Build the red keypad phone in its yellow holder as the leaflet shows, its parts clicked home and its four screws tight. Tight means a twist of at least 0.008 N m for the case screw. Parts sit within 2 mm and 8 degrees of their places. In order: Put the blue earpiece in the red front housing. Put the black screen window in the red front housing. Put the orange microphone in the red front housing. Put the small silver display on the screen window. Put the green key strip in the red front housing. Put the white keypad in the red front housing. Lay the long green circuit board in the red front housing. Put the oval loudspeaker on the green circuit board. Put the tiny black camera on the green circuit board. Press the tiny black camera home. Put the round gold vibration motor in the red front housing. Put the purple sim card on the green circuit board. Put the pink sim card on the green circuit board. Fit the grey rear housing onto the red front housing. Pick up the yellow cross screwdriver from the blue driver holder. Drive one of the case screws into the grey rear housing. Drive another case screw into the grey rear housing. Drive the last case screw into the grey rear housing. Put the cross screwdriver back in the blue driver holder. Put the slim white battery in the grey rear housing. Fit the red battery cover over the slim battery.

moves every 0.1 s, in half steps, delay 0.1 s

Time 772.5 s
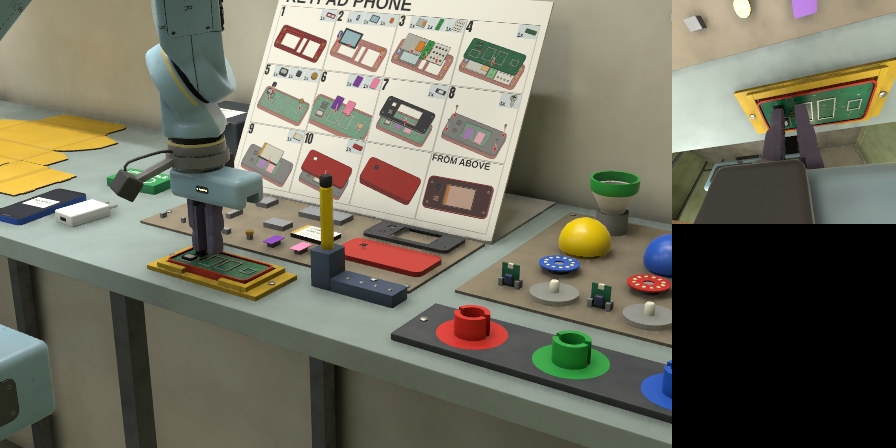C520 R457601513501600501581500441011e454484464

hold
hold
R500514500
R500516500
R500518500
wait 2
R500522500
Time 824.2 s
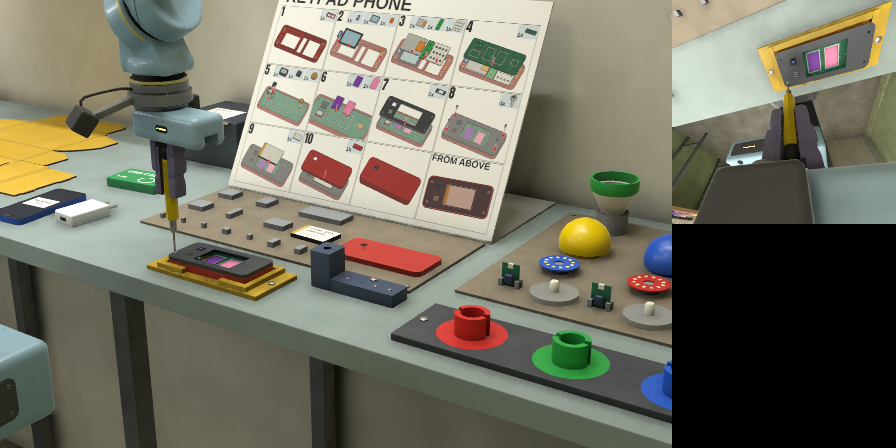C520 R448584512500600500560500420011e426467468

R506506502500618498500
R506506500500620498500e487500520
R508506500500620500500
R508506498500618500500
R506506498498618498500
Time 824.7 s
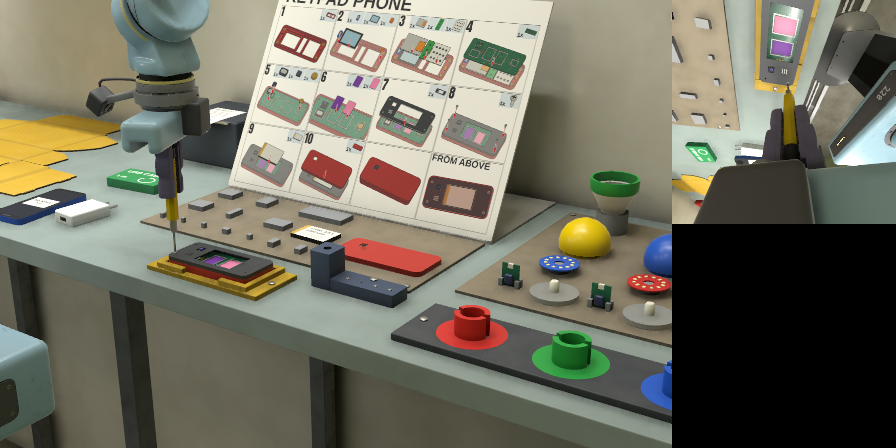C520 R450584512500600500466500406011e422467473

R506506496498620498500
R504506494500620500500
R504504492500620498500e488500514
R502504494500618498500e486500514
R500504494500618498500
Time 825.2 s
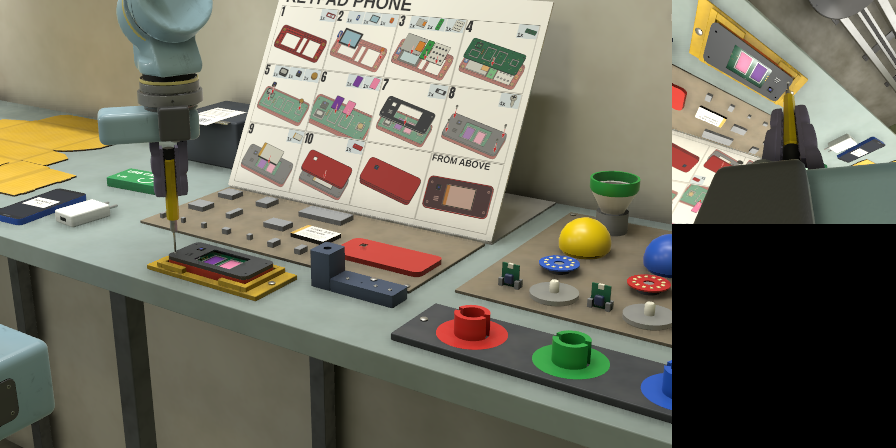C520 R451584510500600500401500488011e417466477

R500500494500588498500
R500490498500542500500
R500488500500480500500
R500492504500426500500
R500498506500398500500
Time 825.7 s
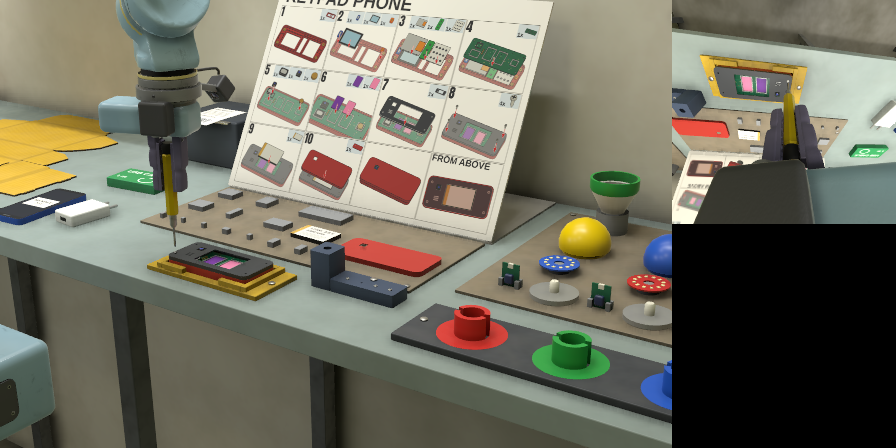C520 R451582510500600500402500522011e413466479

R500500506500388502500
R498500506500384502500e522502483
R498502506500386502500
R496500504500390502500
R494500504502388500500
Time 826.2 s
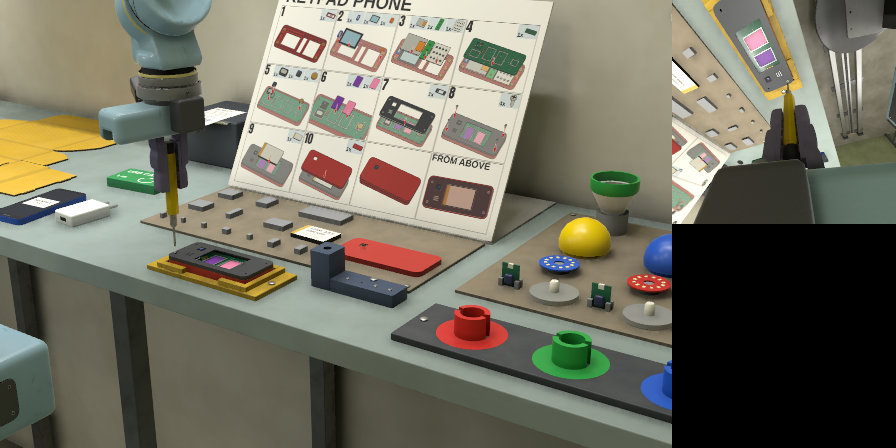C520 R450582511500600500433499426011e418466475

R494500502502386500500
R494500502500386502500
R494500500500388502500e519504479
R494500498500384500500
R494500496502386500500
